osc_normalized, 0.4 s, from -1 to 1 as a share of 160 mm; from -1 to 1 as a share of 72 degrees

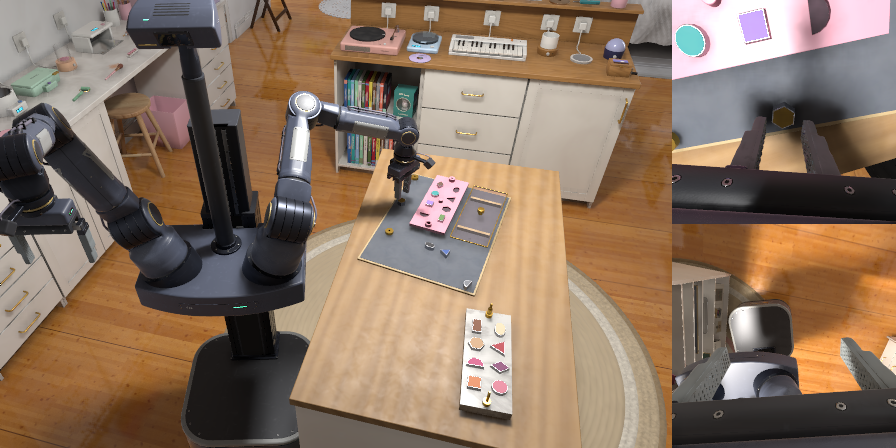R 395 -204 1285, 0 0 -100, 0 -100 0, 110. L -242 542 936, 0 0 -100, 73 -68 0, 35. Base. Camera 1144 317 1983, -76 1 -65, 2 100 -1

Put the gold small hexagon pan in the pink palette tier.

[0.000, 0.000, 0.000, 0.000, 0.000, 0.000, -1.00, 0.002, 0.000, -0.057, 0.000, 0.000, 0.000, 0.37, 0.000, 0.000, 0.000]
